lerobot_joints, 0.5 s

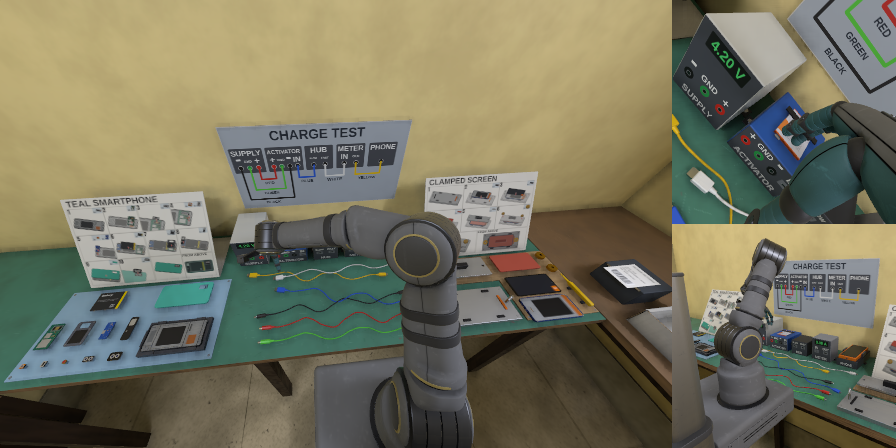R joints 8 31 59 104 -71 47 80, 463 284 146, 0 0 -100, 99 13 0, 81, tips 13 -10 103, 20 89 104, 5 89 105. Torso joints 514. Base. Head -6 44. Camera 21 151 690, 71 -7 -70, -10 -99 0
{"j1.pos": 7.8, "j2.pos": 30.7, "j3.pos": 59.3, "j4.pos": 104.0, "j5.pos": -71.4, "j6.pos": 47.5, "j7.pos": 79.7, "grip.pos": 100, "thumb_x.pos": 12.7, "thumb_y.pos": -10.3, "thumb_z.pos": 103.3, "index_x.pos": 19.9, "index_y.pos": 88.7, "index_z.pos": 104.5, "middle_x.pos": 5.3, "middle_y.pos": 89.5, "middle_z.pos": 105.3, "t1.pos": 513.5, "forward.pos": 0.0, "left.pos": 0.0, "turn_left.pos": 0.0, "pan.pos": -5.8, "tilt.pos": 44.1}

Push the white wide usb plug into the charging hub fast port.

{"j1.pos": 3.7, "j2.pos": 35.3, "j3.pos": 53.4, "j4.pos": 103.8, "j5.pos": -78.1, "j6.pos": 45.0, "j7.pos": 85.1, "grip.pos": 54, "thumb_x.pos": 12.9, "thumb_y.pos": 12.1, "thumb_z.pos": 104.6, "index_x.pos": 19.8, "index_y.pos": 63.7, "index_z.pos": 105.4, "middle_x.pos": 5.3, "middle_y.pos": 66.1, "middle_z.pos": 105.3, "t1.pos": 513.6, "forward.pos": 0.1, "left.pos": 0.0, "turn_left.pos": 0.0, "pan.pos": -5.8, "tilt.pos": 44.1}
